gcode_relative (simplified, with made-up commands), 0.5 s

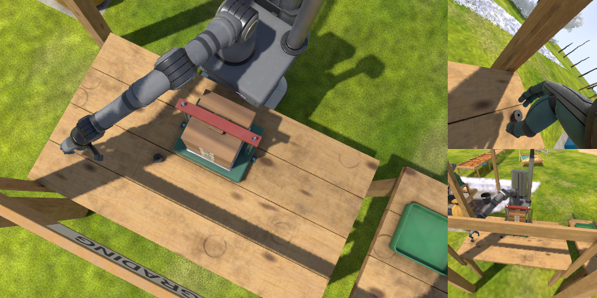R 635 -222 105, 0 0 -100, 72 -70 0, 43, tips 12 12 104, 18 67 106, 3 67 105. Base. Camera 508 257 1276, -13 -7 -99, -58 82 1

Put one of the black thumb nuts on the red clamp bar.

G91 G1 X-0.2 Y-1.0 Z-0.5 A0.0 B0.0 C0.0 S42.8
M100 (base) 6.9 -67.4 0.0
